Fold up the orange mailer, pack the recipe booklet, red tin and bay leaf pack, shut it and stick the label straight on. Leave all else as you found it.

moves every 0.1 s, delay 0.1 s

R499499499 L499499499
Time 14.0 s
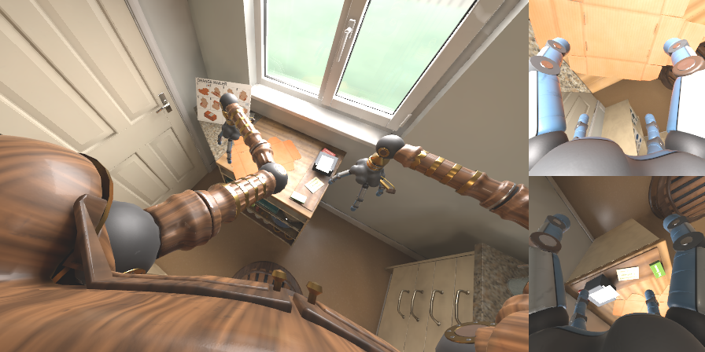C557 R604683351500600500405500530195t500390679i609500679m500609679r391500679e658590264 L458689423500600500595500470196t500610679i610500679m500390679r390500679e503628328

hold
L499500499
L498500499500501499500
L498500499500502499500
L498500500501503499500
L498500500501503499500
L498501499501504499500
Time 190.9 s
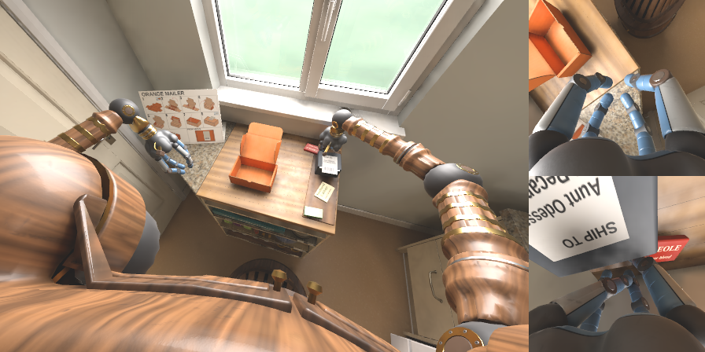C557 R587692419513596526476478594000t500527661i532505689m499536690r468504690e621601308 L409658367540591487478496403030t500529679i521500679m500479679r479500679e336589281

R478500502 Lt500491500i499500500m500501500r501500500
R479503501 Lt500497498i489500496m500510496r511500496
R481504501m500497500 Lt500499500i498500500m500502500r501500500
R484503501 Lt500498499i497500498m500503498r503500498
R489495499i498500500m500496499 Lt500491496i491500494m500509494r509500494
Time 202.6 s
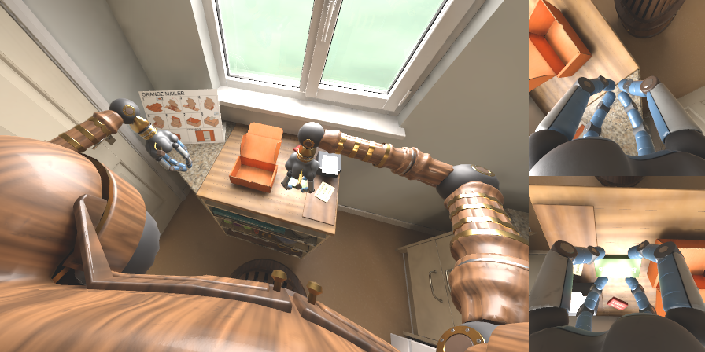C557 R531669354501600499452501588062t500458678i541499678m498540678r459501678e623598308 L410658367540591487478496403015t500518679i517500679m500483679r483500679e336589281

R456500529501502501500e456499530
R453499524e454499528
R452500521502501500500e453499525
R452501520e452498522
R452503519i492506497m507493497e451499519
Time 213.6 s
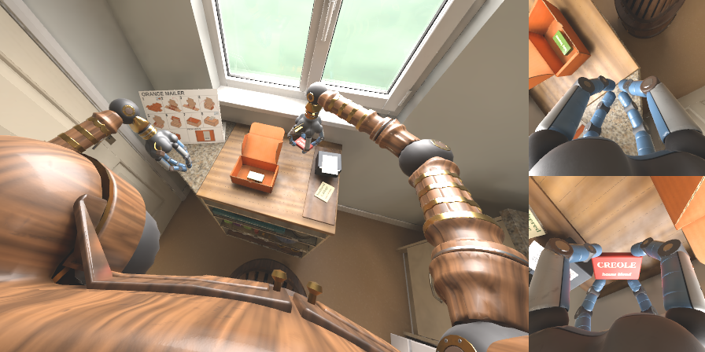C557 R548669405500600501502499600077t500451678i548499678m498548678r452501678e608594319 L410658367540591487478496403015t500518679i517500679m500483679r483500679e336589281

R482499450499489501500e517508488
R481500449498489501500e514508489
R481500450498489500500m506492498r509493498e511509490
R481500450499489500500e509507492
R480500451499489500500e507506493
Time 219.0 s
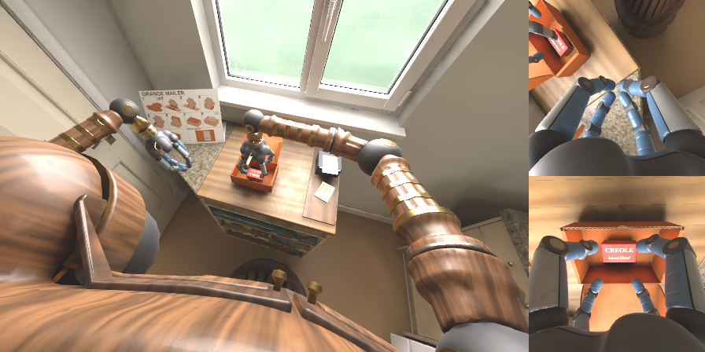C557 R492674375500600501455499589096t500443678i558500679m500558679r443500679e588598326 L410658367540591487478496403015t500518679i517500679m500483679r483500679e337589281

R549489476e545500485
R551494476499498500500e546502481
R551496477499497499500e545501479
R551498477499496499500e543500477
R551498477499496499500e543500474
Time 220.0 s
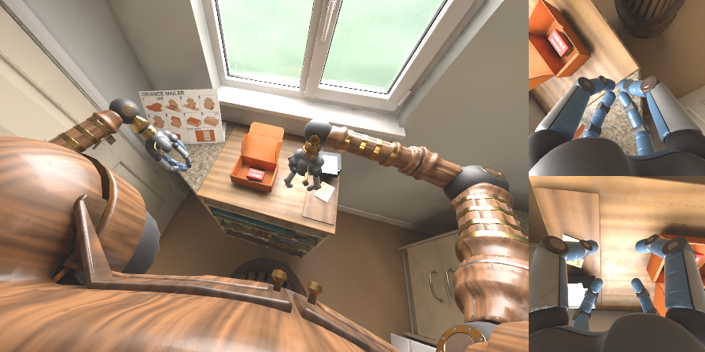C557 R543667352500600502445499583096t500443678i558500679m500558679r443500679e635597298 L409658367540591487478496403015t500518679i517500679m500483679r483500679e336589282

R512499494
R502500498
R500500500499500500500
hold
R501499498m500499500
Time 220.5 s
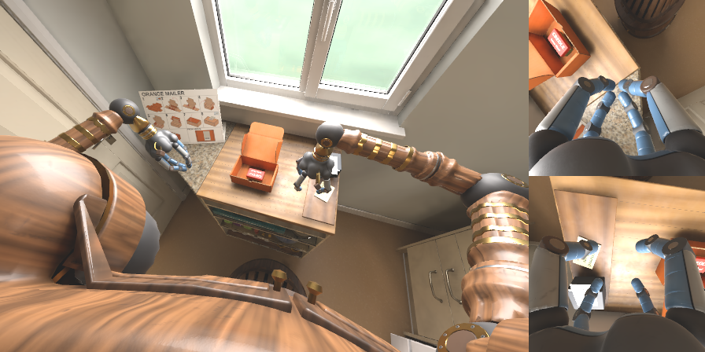C557 R548667350500600500444500583096t500443678i557500679m500558679r443500679e637596296 L409658367540591487478496403015t500518679i517500679m500483679r483500679e336589282

Rt500497502i506500501m500503501r494500502
Rt500485504i524500503m500516503r472500504
Rt500468504i558500497m500532503r437500495
Rt500459500i573500484m500539500r423500480
Rt500462496i562500477m500538496r439500476
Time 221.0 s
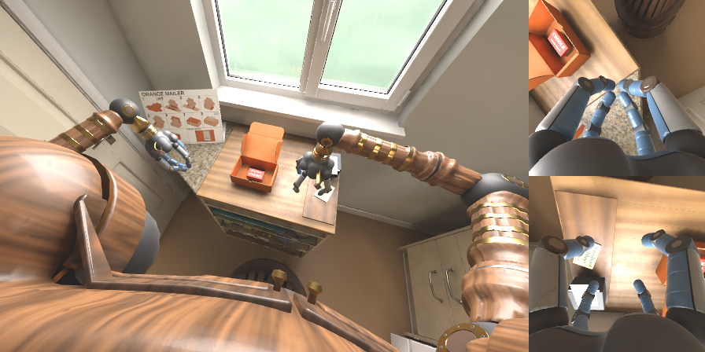C557 R548667350500600500444500583139t500420683i595500682m500579683r401500681e637596296 L409658367540591487478496403015t500518679i517500679m500483679r483500679e336589282

Rt500479496i535500480m500524496r475500486
Rt500491498i516500488r488500490
Rt500497499r494500495
hold
Rt500501500
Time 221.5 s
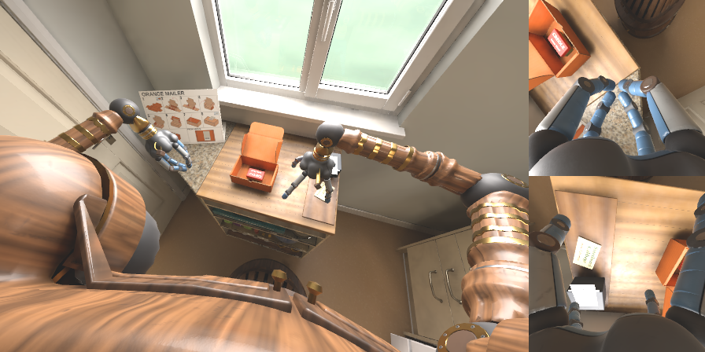C557 R548667350500600500444500583195t500390679i645500658m500609679r355500658e637596296 L409658367540591487478496403015t500518679i517500679m500483679r483500679e336589282

R508500500t500512500m500494500
R518502502t500513500m500488500
R530504503t500511500m500489500
R541505505t500507500m500489500e519496479
R546510506t500505500m500489500e519496477
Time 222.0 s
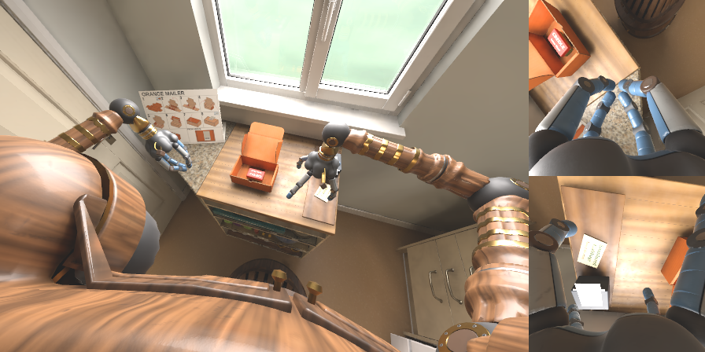C557 R557668351500600500444500583174t500404679i646500658m500598679r354500657e644596289 L410658367540591487478496403015t500518679i517500679m500483679r483500679e336589281

R545516505500499500500t500504500m500489500
R533522503t500505500m500489500
R517525502t500507500m500489500
R506520500t500508500m500489500
R502509499t500508500m500489500
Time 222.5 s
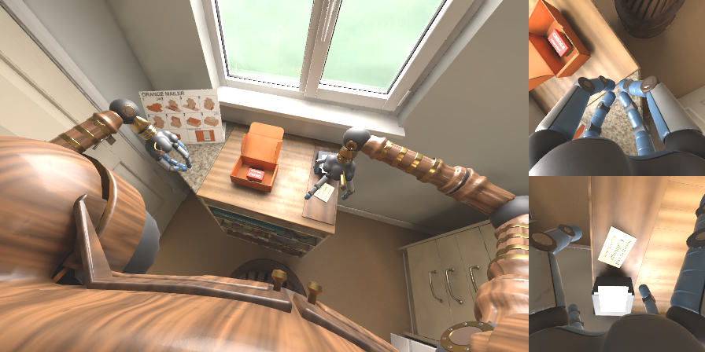C557 R574679354500600500443500582149t500413679i646500658m500581679r354500657e647600280 L409658367540591487478496403015t500518679i517500679m500483679r483500679e336590282

Rt500508500m500489500
Rt500507500m500489500
Rt500508500m500488500
Rt500508500m500488500
R500499499t500508500m500488500
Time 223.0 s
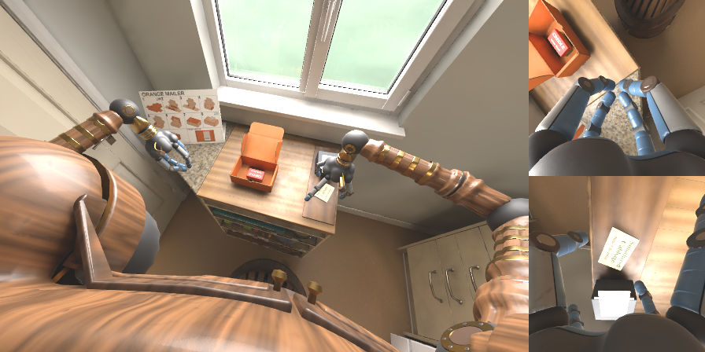C557 R574681354500600500443500582120t500425679i646500658m500565679r354500657e648600280 L409658367540591487478496403015t500518679i517500679m500483679r483500679e336589282

Rt500510500m500489500
Rt500512500m500494500
Rt500512500m500495500
Rt500512500
Rt500504499i499500501m500492498r502500501
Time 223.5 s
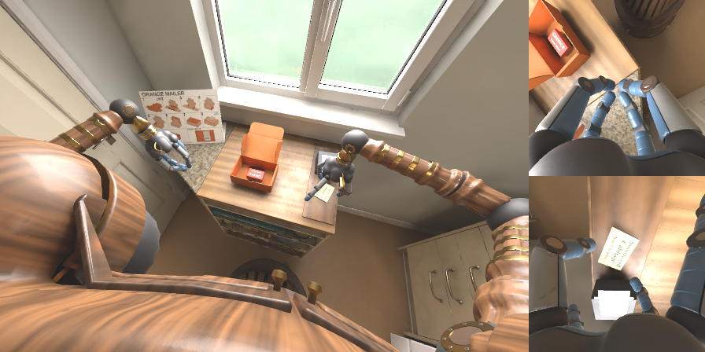C557 R574680354500600500443500582092t500441679i646500658m500553679r354500657e648600280 L409658367540591487478496403015t500518679i517500679m500483679r483500679e336589282

Rt500502500i500500499m500499500r501500500
R501501499t500503500m500501500
R501503499i501500499r498500499
R501506498
R501508498
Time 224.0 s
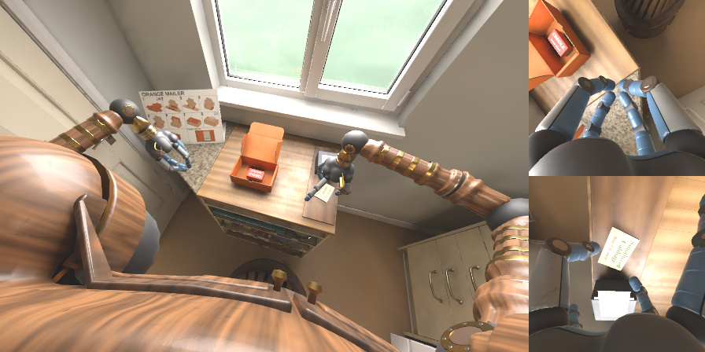C557 R574681354500600500443500582084t500448679i646500657m500551679r353500657e647601280 L409658367540591487478496403015t500518679i517500679m500483679r483500679e336589282

R501509499
R501510499e498502502
R501511499
R501511499
R500510499
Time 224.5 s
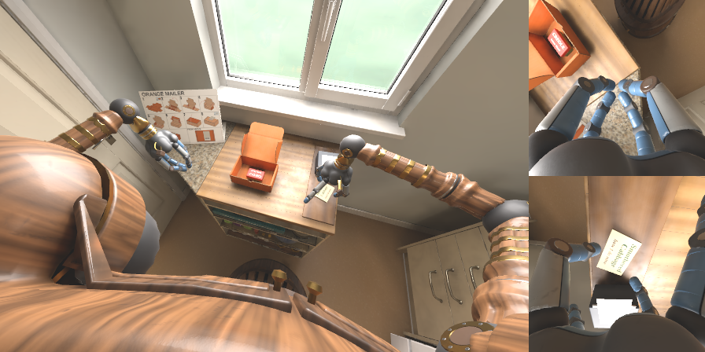C557 R575687354500600500443500582083t500448679i646500657m500551679r354500658e647603280 L409658367540591487478496403015t500518679i517500679m500483679r483500679e336589282

R500509498500501500500
R501508498
R501507499
R501506499
R500506499
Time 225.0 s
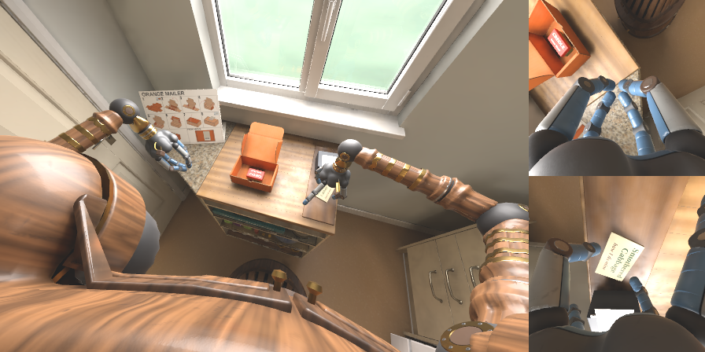C557 R575692354500600500444500583083t500448679i646500657m500551679r354500658e646605279 L409658367540591487478496403015t500518679i517500679m500483679r483500679e336589282

R500506499
R500506499
R501505498
R501505498
R501504499
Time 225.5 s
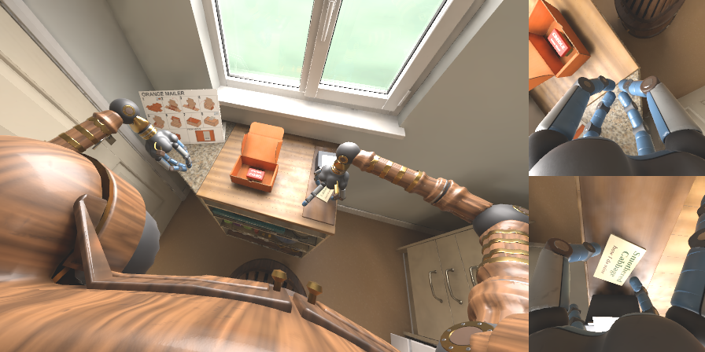C557 R575696354500600500444500583083t500448679i646500657m500551679r354500658e645607279 L409658367540591487478496403015t500518679i517500679m500483679r483500679e336589282

hold
hold
Rt500502500m500499500
Rt500508497m500493498
Rt500513491m500488492
Rt500511490m500489491
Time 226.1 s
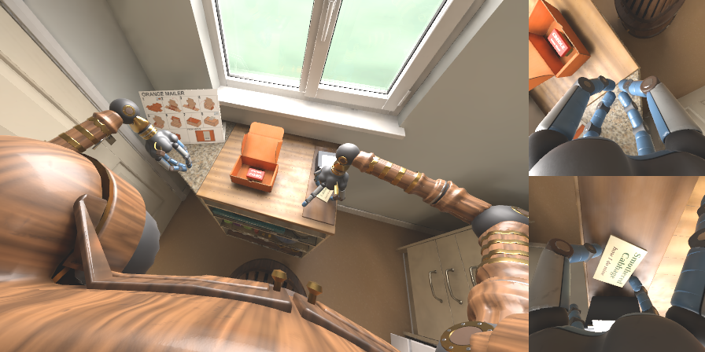C557 R575696354500600500444500583070t500456676i646500657m500546676r354500658e645607279 L409658367540591487478496403015t500518679i517500679m500483679r483500679e336589282

Rt500507494m500496498
Rt500501502i497500502m500496500r501500501
Rt500504499i493500506m500493497r505500505
Ri492500506r508500507
Ri492500506r509500507
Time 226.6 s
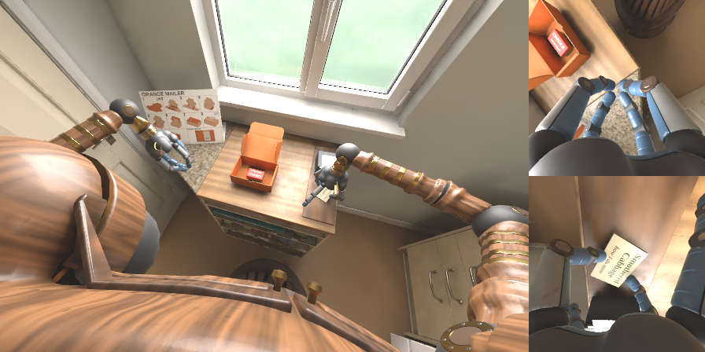C557 R575696354500600500444500583056t500462671i641500662m500538671r359500662e645607279 L409658367540591487478496403015t500518679i517500679m500483679r483500679e336589282

Ri492500506m500496498r508500506
Ri492500505
R500495499i492500505r507500505
R500490499i492500505r507500504
R501485499
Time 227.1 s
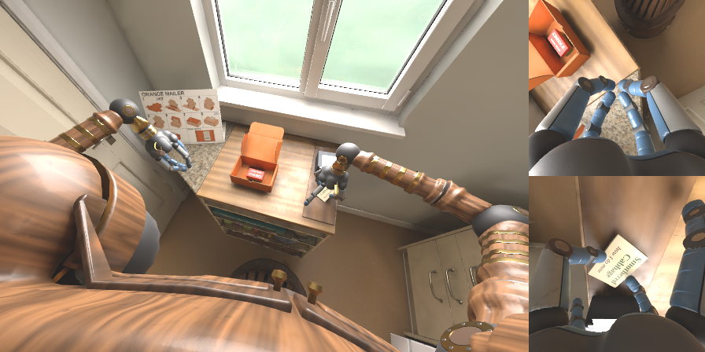C557 R574695354500600500444500583057t500462670i629500670m500539671r370500670e645607279 L409658367540591487478496403015t500518679i517500679m500483679r483500679e336589282

R501482498i495500503r503500502e503490503
R500473498i494500503r505500503e505484504
R500461499e506480505
R499454499500502500500i497500502r503500501e505480506
R497454499500505500500r502500500e503481507
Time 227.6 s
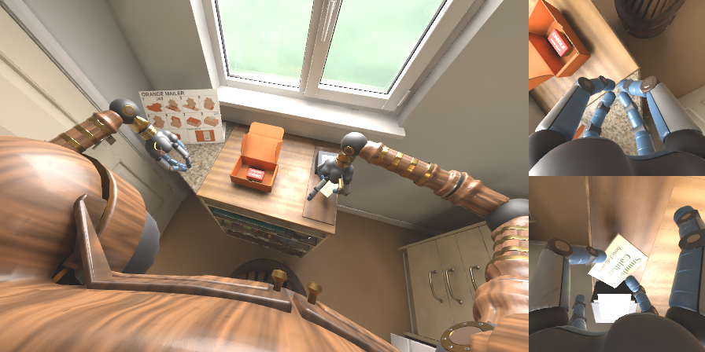C557 R574677354500600500445500583057t500462670i622500674m500539671r377500674e648598280 L409658367540591487478496403015t500518679i517500679m500483679r483500679e336589282

R493468498500510500500r502500500e499490507
R489487498500515500500e494501508
R487499498499518500500e491508509
R486501499499519500500e490510509
R487500499500519500500e491510508
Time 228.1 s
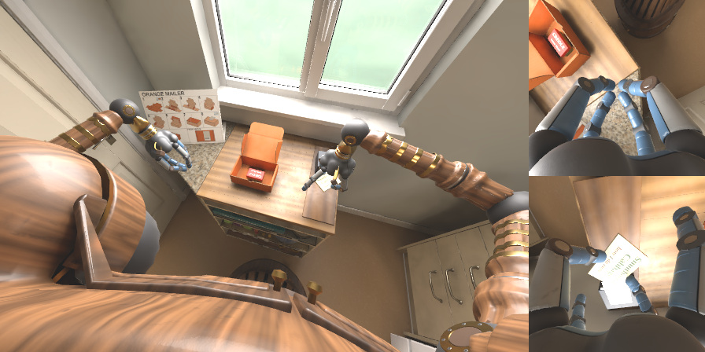C557 R568670354500600500470500595057t500462670i621500674m500539671r379500674e646598284 L409659367540591487478496403015t500518679i517500679m500483679r483500679e336590282

R487499498501519500500m502495498r500500501e491510507
R486499498500518501500e491510507
R487499498500518501500e490509507
R487500498500519500500e490510507
R486500498500519500500e489511507
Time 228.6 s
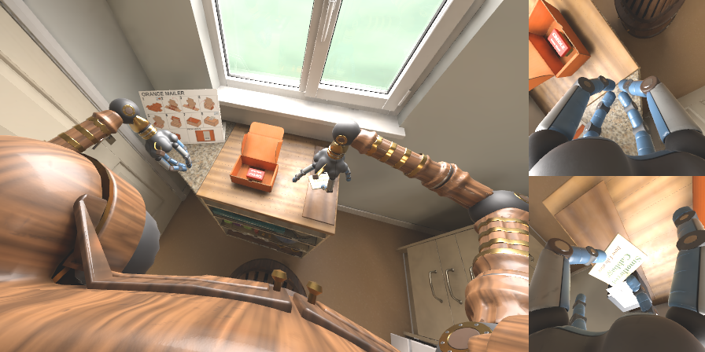C557 R561669354500600500506500600057t500462670i621500674m501539671r379500675e641603287 L409658367540591487478496403015t500518679i517500679m500483679r483500679e336589282

R487500499501518500500e489510507
R487499498501518500500e489509507
R486499497500518500500e489510507
R487499498500519500500e488510507
R483499500500519500500e486510510
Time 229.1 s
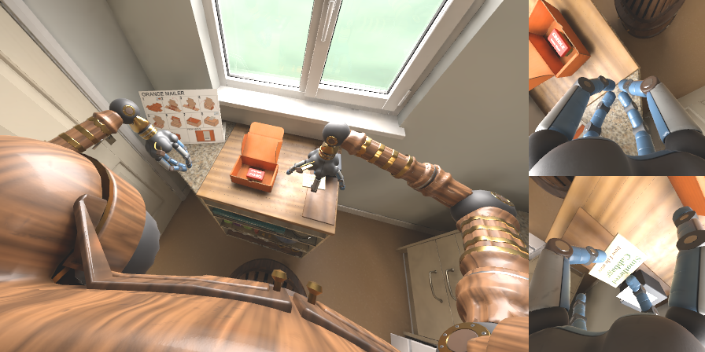C557 R553669353500600500541500591057t500462670i621500674m501539671r379500675e636609290 L409658367540591487478496403015t500518679i517500679m500483679r483500679e336589282

R477500502500518500500e482510514
R467500507501514500500t500504498m499495498e474508521
R456499512501510500500e465504529
R450499515500506500500e459501534
R449499517e458498533
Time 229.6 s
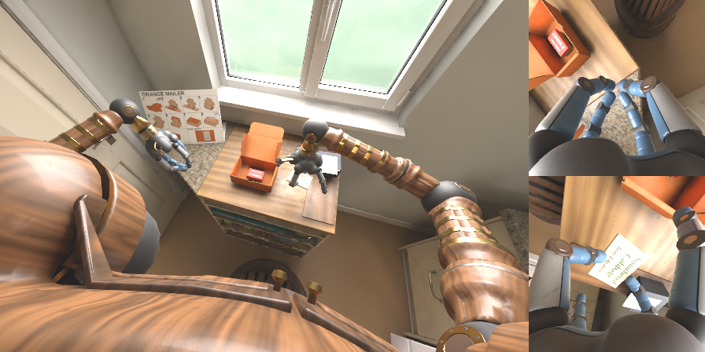C557 R533669359501600500562500578057t500462670i621500674m500539671r379500675e620612304 L409658367540591487478496403015t500518679i517500679m500483679r483500679e336589282

R449499517e457496531
R450499518e456495529
R450500518e455495526
R450500518e454494523
R451503520m502495498e453492521
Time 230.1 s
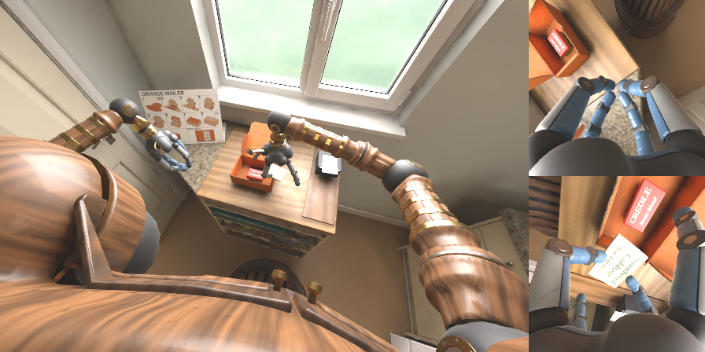C557 R505670369501600499562500578057t500462670i621500674m500539671r379500675e595609319 L410658367540591487478496403015t500518679i517500679m500483679r483500679e336589281

R453506521e452493518
R460506519e458495513
R469505515e466495509
R482502509
hold
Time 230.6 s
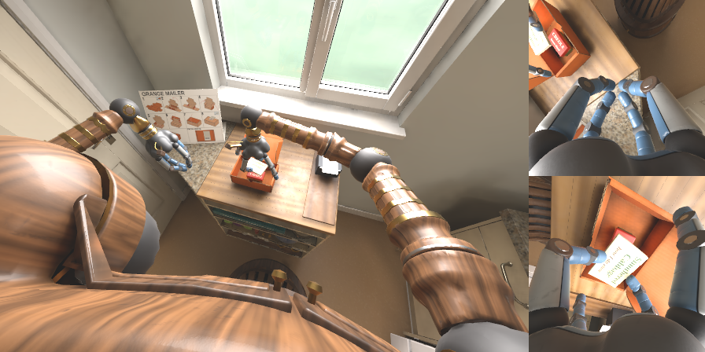C557 R486673378501600499562500578057t500462670i621500674m501539671r379500675e576606326 L410658367540591487478496403015t500518679i517500679m500483679r483500679e337589281

R502499500
hold
R501499499
hold
R500500499501499501500
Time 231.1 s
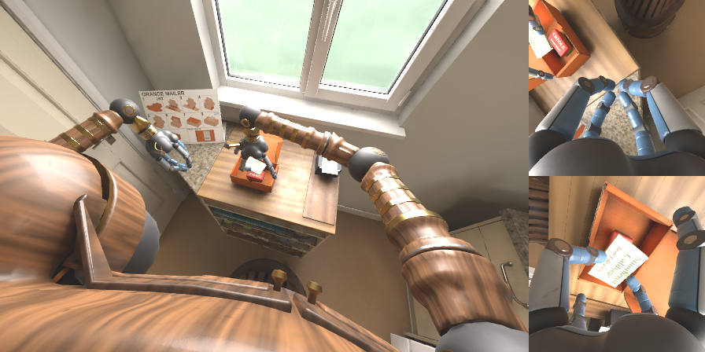C557 R486673379500600500562500579057t500462670i621500674m501539671r379500675e576606326 L410658367540591487478496403015t500518679i517500679m500483679r483500679e336589281

R501502499501495500500
R502505499500492500500
R502507499500489500500
R502508499500487500500
R502508499500487500500
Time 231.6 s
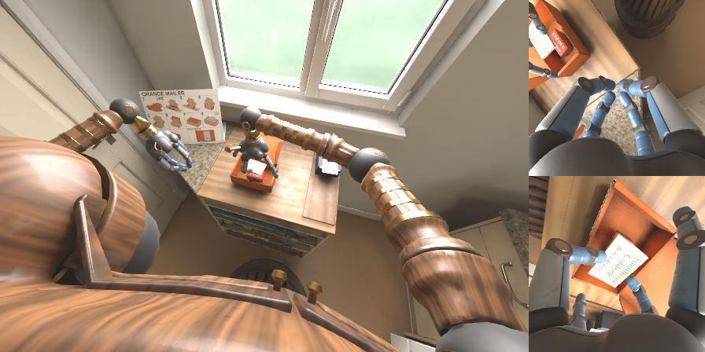C557 R486677379500600500548499588057t500462670i621500674m501539671r379500675e576607325 L410658367540591487478496403015t500518679i517500679m500483679r483500679e337589281

R501510498500489500500
R501513498500493501500
R501515499e497504499
R501515499m499495498e496503500
R500514499
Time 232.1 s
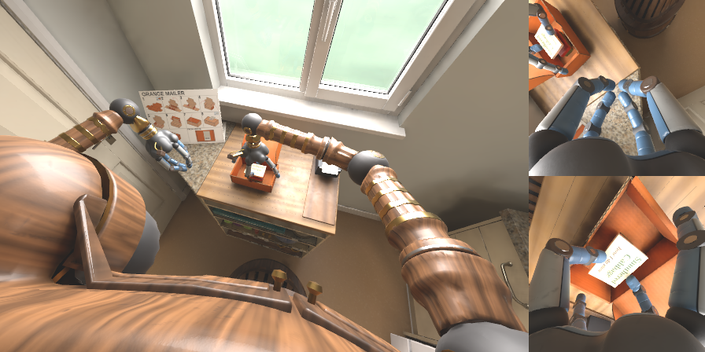C557 R486684379500600500538500593057t500462670i621500674m501539671r379500675e576609325 L410658367540591487478496403015t500518679i517500679m500483679r483500679e336589281

R501513499
R501510498
R502509498
R502506499499500500500m502497499
hold
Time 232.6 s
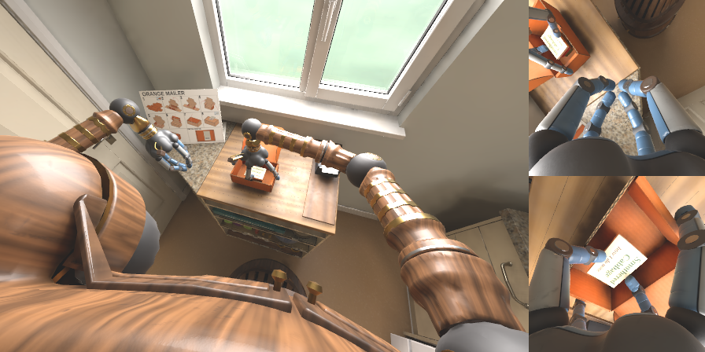C557 R486688380500600502538499593056t500461670i624500673m499537670r377501674e576610324 L410658367540591487478496403015t500518679i517500679m500483679r483500679e337589282

hold
Rt500503498i498500501m501499499r501500501
Rt500501500i499500500m500500499r501500500
Rt500500501i499500500m500501501r501500500
Rt500500502i499500500m500502503r501500500
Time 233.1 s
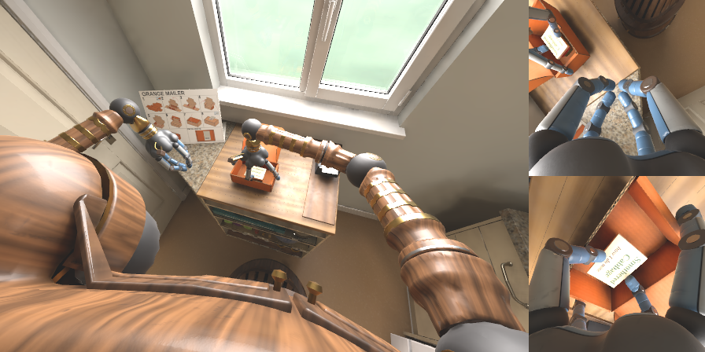C557 R486688379500600501538499593057t500461671i625500672m499537670r377501673e576611324 L410658367540591487478496403015t500518679i517500679m500483679r483500679e337589282

Rt500498503i499500501m500503504
Rt500496504m500505505
Rt500492507i506500497m500511508r493500496
Ri511500493m500513508r486499491
Rt500495503i514500491m501514506r483499488
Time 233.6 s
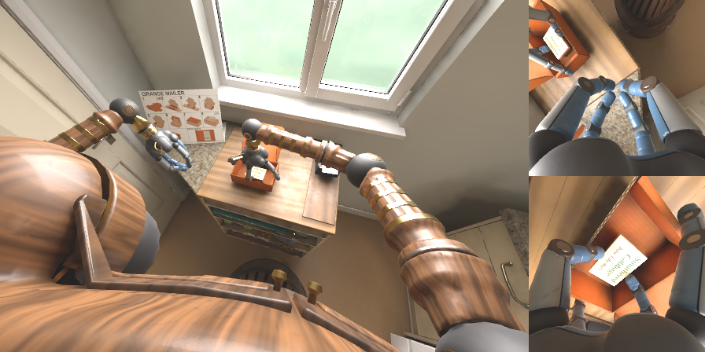C557 R486688379500600501538499593069t500455678i630500669m499543678r371501670e575611324 L410658367540591487478496403015t500518679i517500679m500483679r483500679e337589282

Rt500497501i514500490m501512503r486499490
Rt500497501i510500492m501511502r490500493
Rt500496501i506500495r494500495
Rt500495501
Ri502500498m501509501r498500498
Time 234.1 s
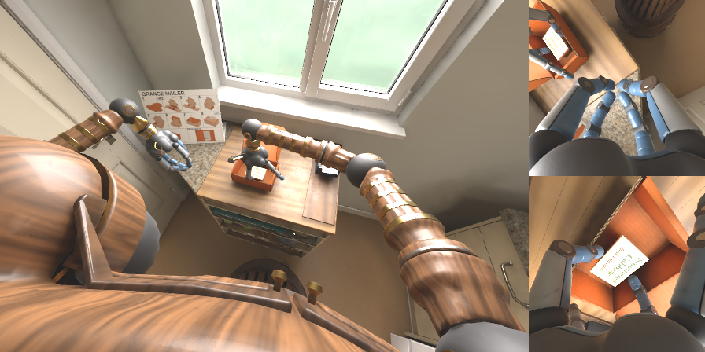C557 R486688379500600501538499593074t500454679i645500658m500548681r357500661e575611324 L410658367540591487478496403015t500518679i517500679m500483679r483500679e337589282

Rt500495501m501508500r497500497
Rt500495501r497500497
Rt500495501r495500496
Rt500494501m500508500r497500497
hold
Rm500508500r496500496
R501497499
R501490499r495500496
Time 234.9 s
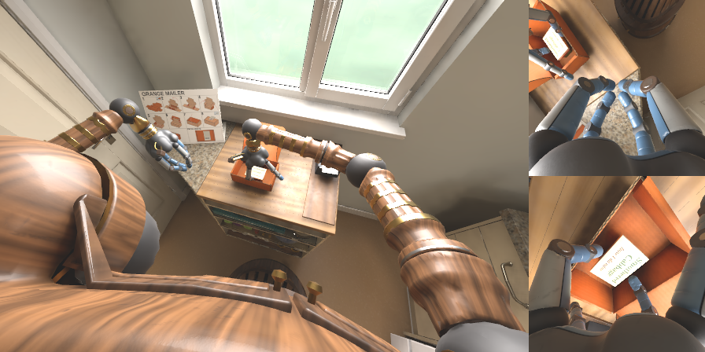C557 R486688379500600501538500593075t500453679i646500657m500548679r358500662e575611324 L410658367540591487478496403015t500518679i517500679m500483679r483500679e337589282

R501479499r495500496
R501467499t500499500m500502500r497500497e500484507
R503460496t500507498i498500502m500489498r501500500e504481507
R511457490t500514496i495500505m500478495r504500503e513484504
R518462484t500502500i501500500m500498500r497500497e520490500
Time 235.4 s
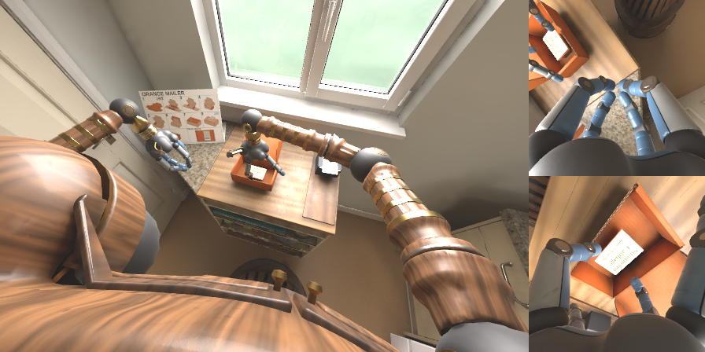C557 R487674378500600501538499593077t500453678i645500658m500549678r358500661e580604326 L410658367540591487478496403015t500518679i517500679m500483679r483500679e337589281

R521472483t500499501m500501501r497500497e520494498
R517484486t500494502m500508502r496500497e514496498
R509494492m500503501r497500497
Ri502500498
Rr495500496
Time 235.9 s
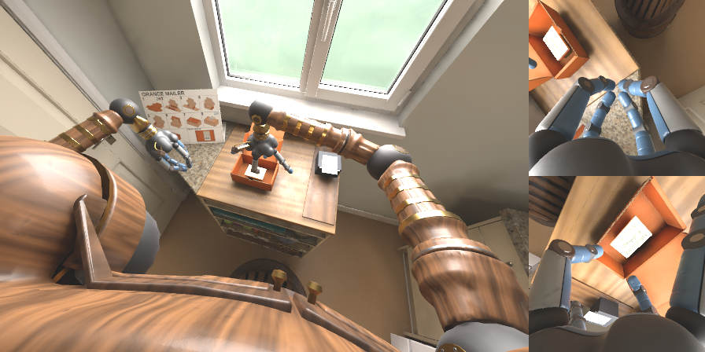C557 R495663372500600501538499593075t500453679i644500659m500547679r360500663e588602325 L410658367540591487478496403015t500518679i517500679m500483679r483500679e336589282

Rr491500492
Rt500502501i500500499r495500496
Rt500514502i481501514m500494502r516501511
Rt500540499i441503530m499492507r560502530
Rt500561488i412504528m499487510r583503530
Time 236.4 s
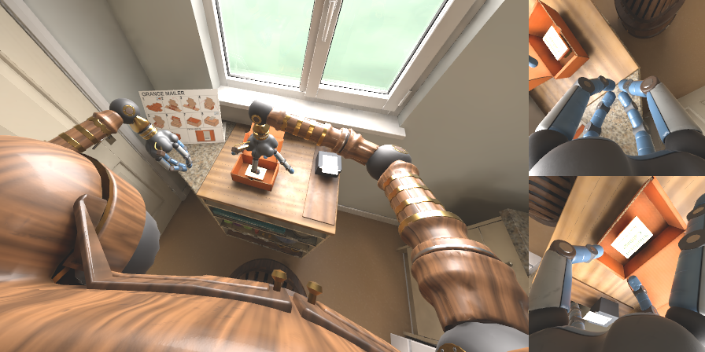C557 R495663372500600500538500593066t500460681i632501669m500546680r365500667e588602325 L410658367540591487478496403015t500518679i517500679m500483679r483500679e336589281

Rt500559480i422504517r593503517
Rt500537482i449503504m500490503
Rt500516490i474501499
Ri488500498m500495499r513500497
Rt500496504i485499492m500491493r509499493
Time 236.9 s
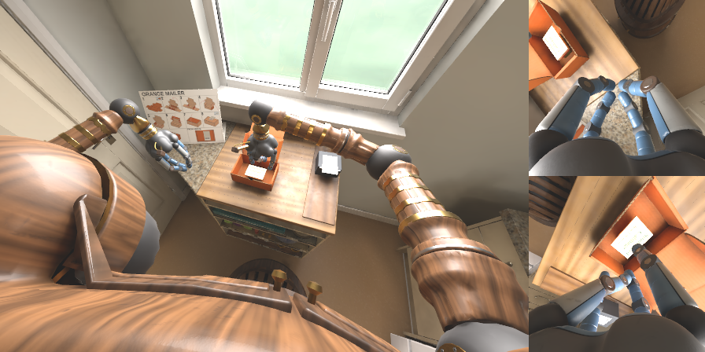C557 R495663372500600500538500593000t500525662i544505692m499534689r465504690e588602324 L410658367540591487478496403015t500518679i517500679m500483679r483500679e336589281

Rt500486510i487497475m500493476r507498476
Rt500477515i492496454m501496454r504497454
Rt500482512i505496451m501504453r493497454
Rt500484510i509498469m501501460r488498470
Rt500493504m500506486
